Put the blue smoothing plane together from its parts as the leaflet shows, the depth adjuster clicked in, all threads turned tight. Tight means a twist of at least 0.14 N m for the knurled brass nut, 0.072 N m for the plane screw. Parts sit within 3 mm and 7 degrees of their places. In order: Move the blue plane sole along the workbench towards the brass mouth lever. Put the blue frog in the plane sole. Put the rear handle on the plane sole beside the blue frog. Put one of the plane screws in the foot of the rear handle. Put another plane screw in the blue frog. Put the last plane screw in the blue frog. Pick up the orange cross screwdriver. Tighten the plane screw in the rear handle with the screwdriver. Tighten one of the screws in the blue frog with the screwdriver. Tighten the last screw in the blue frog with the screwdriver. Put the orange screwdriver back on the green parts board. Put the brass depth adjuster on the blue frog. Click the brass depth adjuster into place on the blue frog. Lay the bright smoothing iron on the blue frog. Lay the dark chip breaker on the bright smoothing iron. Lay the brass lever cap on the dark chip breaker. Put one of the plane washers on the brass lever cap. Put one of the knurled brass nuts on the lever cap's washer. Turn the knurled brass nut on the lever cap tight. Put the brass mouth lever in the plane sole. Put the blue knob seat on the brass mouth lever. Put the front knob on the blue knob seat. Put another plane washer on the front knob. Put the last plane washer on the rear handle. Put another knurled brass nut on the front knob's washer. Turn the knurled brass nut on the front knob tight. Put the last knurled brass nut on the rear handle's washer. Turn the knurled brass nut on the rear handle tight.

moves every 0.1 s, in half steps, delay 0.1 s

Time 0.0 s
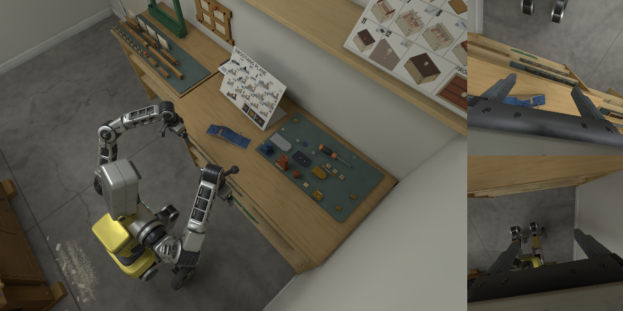C562 R469756339500600500574500433110e444735281 L414775423500600500426500567110e346738411

hold
R495488496503500497500
R488472490508500494500
R480456483512498489500
R477448480515498486500
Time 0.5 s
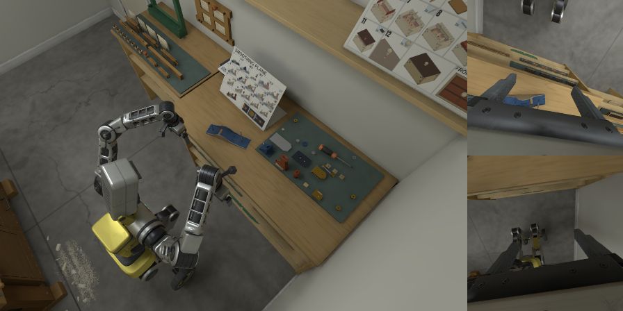C562 R467750337504600505574500433110e441734278 L414775423500600500426500567110e346738411

R473444476519498484500
R468442472519498484500e462494462
R464440469520498483500
R459436465521498481500
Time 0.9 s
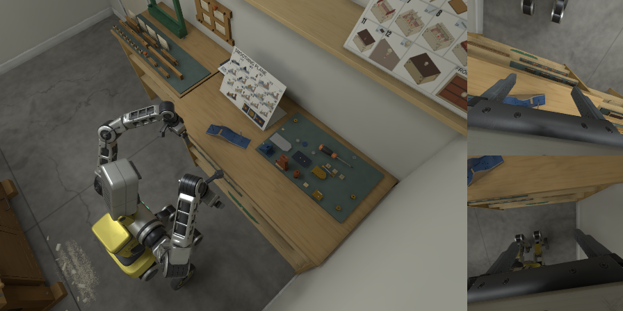C562 R460738331516597520575501434110e434733270 L414775423500600500426500567110e346738411

R454436458523498480500
R450438454523498480500e454504455
R445440450521498479500e453506454
R442444447522498477500e453512454
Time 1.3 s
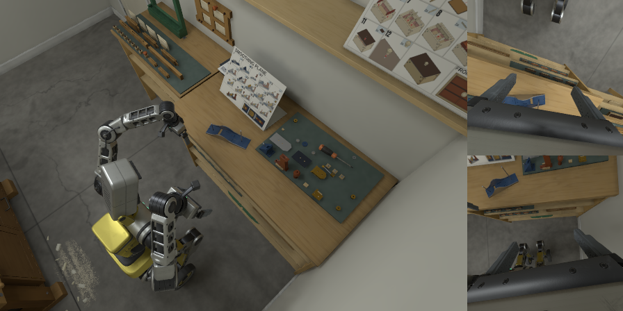C562 R449724321530588536576500436110e425734260 L414775423500600500426500567110e346738411

R439448442524498478500e457518452
R436452439524498478500e456520454
R435458438524496478500e457524455
R433464437522496477500e459528456
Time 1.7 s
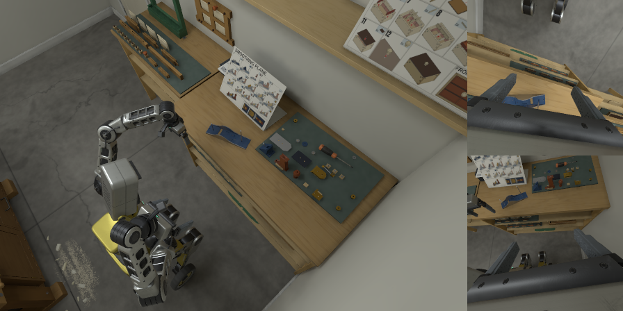C562 R436713308543574552578499437110e415738249 L414775423500600500426500567110e346738411

R433470437522498477500e460530457
R432474435524498478500e462532459
R433482437523498480500e465536461
R436488436521498479500e468536467
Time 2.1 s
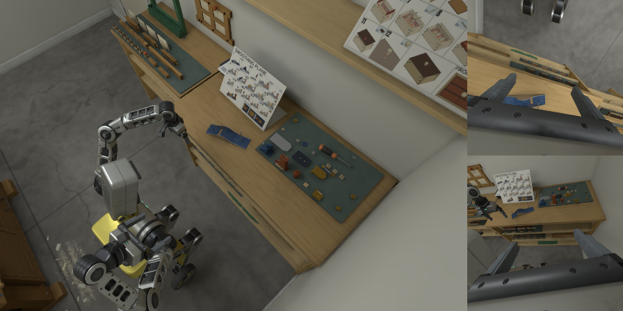C562 R421708294553555565578497438110e407746240 L414775423500600500426500567110e346738411

R438492441520498480500e471536469
R441496443519498482500e471536472
R447502448517498483500e474534475
R451504452514498483500e479534479
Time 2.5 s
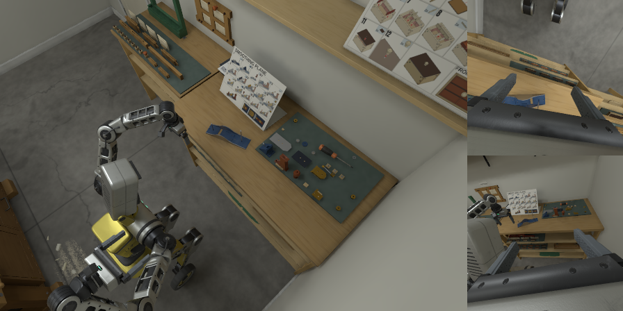C562 R408707281559537572579495439110e401754234 L414775423500600500426500567110e346738411

R456506459513498485500e482530481
R461508463513500488500
R473506474509500492500
hold
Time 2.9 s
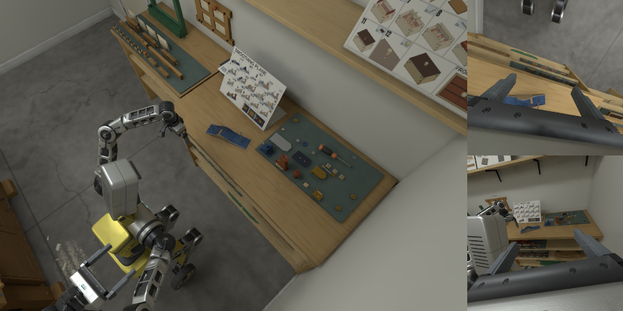C562 R400708273561524575579493439110e397760231 L414775423500600500426500567110e346738411

hold
hold
R500500500
hold
R500494500e498494499 L500494500e500494500
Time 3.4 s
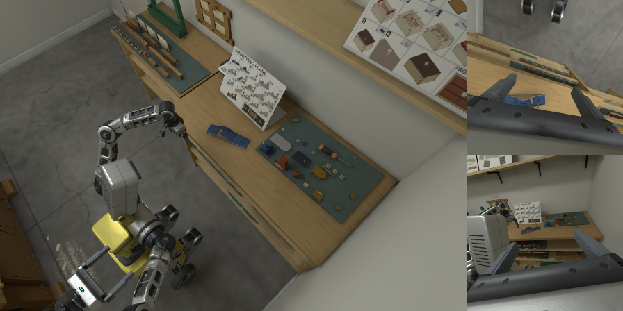C562 R400708273561524575579493439110e397760231 L414775423500600500426500567110e346738411

R500484500e498484499 L500484500e500482500
R500472500e500472500 L500472500e500472500
R500464500e500464500 L500462500e500464500
R500454500e497456503 L500454500e501460498
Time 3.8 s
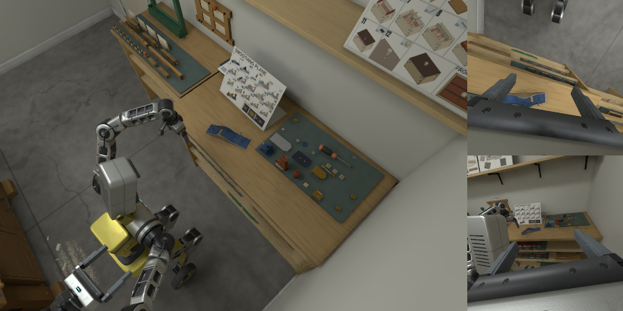C562 R400702273561524575579493439110e397754231 L414769423500600500426500567110e346733411

R500448500e496450505 L500450500e503458497
R500452500e497452503 L500452500e501458498
R500458500e500458500 L500456500e500458500
R500460500e500460500 L500460500e500460500
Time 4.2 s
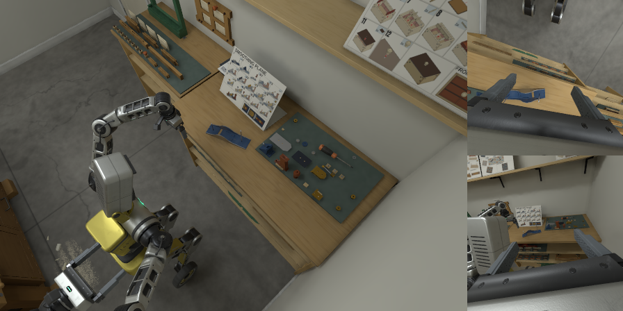C562 R400692273561524575579493439110e396744231 L414759423500600500426500568110e346723410

R500462500e501462498 L500462500e500460500
R500460500e500460500 L500460500e500460500
R500462500e501462498 L500462500e499460502
R500460500e500460500 L500460500e500460500
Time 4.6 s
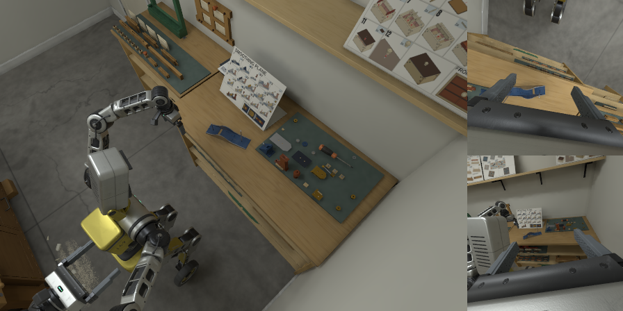C562 R400683273561524575579493439110e397735231 L414750423500600500426500567110e346715411

R500458500e499458502 L500458500e500460500
R500460500e500460500 L500460500e500460500
R500462500e501462498 L500462500e500460500
R500462500e501462498 L500462500e500460500
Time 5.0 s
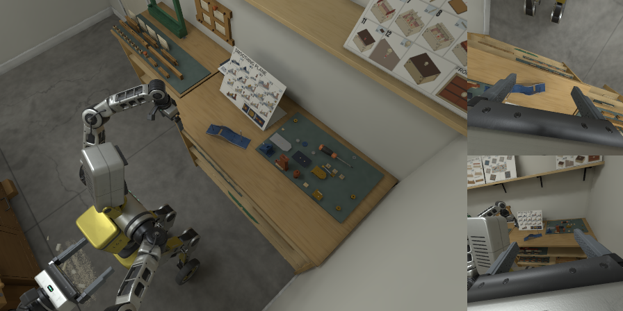C562 R400674273561524575579493439110e397726231 L414741423500600500426500567110e346706410

R500462500e500462500 L500462500e500460500
R500460500e500460500 L500462500e500460500
R500460500e500460500 L500462500e500460500
R500460500e500460500 L500460500e500460500
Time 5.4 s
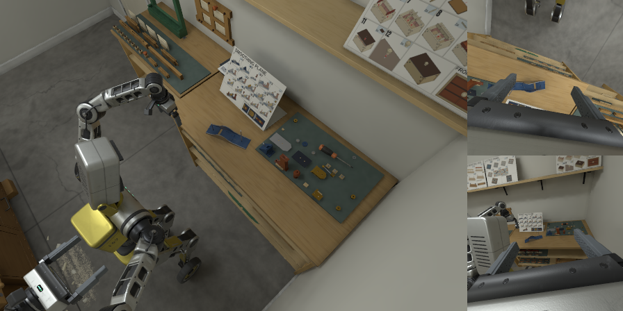C562 R400666273561524575579493439110e397718231 L414733423500600500426500567110e346697410

R500462500e500460500 L500460500e500460500
R500466500e503464497 L500464500e499460502
R500476500e505474494 L500476500e496464505
R500488500e504486495 L500488500e497478503
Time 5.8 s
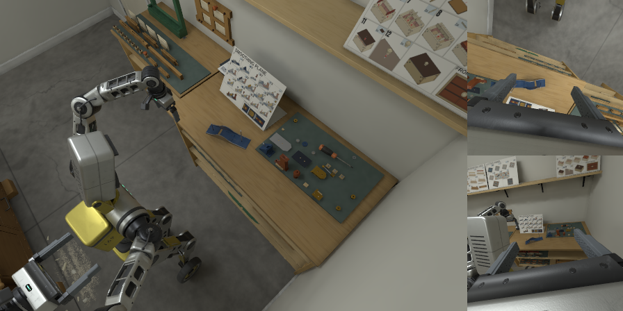C562 R400658273561524575579493438110e397710231 L414726423500600500426500567110e346689411

R500496500
hold
hold
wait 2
B500500498
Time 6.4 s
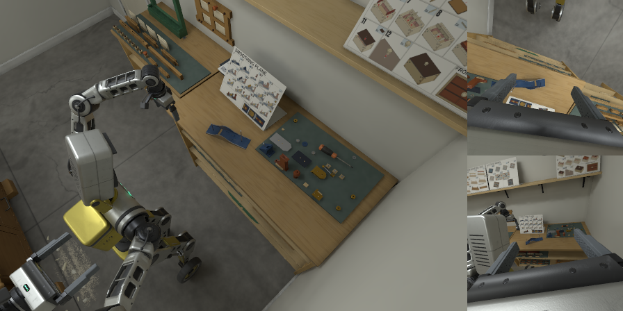C562 R400658273561524575579493439110e397710231 L414725423500600500426500567110e346688411

B500500491
B500500481
B500500470
B500500461
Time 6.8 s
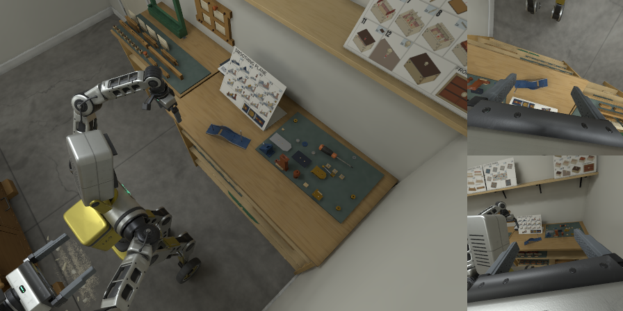C562 R397658271565524572575493434110e392710228 L419725420500600500430500571110e350688411

L501500498 B500500452
R498500499 B500500444
B500500437
B500500431
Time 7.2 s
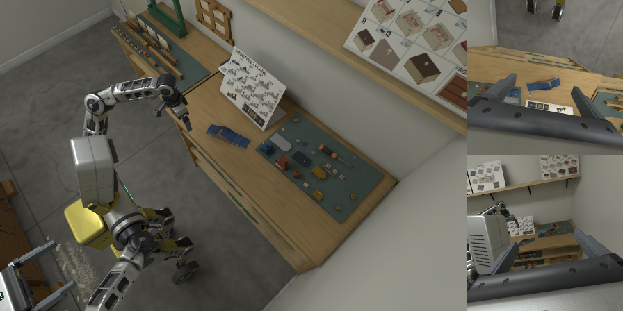C562 R387658264576524560563493423110e376710223 L435725407499600500443500582110e365688410

B500500427
L501500498 B500500423
B500500421
B500500420
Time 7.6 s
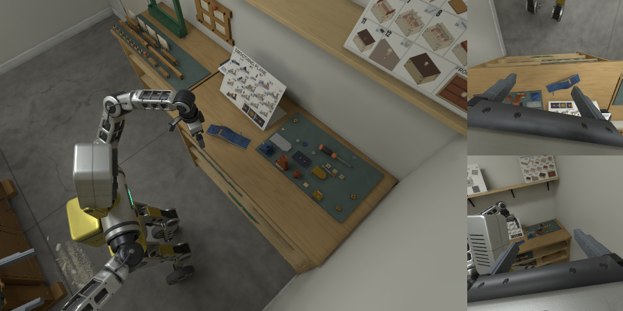C562 R373658258588524541544493410110e352710221 L452725386499600500463500593110e385688405

B500500421
B500500423
B500500426
B500500430
